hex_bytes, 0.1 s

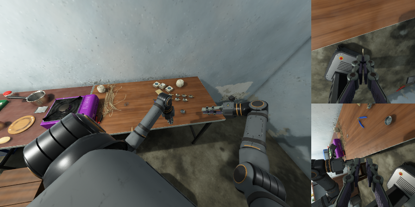R 306 517 372, -73 58 37, 54 81 -20, 14. L 104 638 365, 25 97 -4, 96 -25 -10, 0. Camera 760, 0 77 64, 100 0 0

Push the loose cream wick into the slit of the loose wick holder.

800800800800800800DF18329247B67637E288AFFC
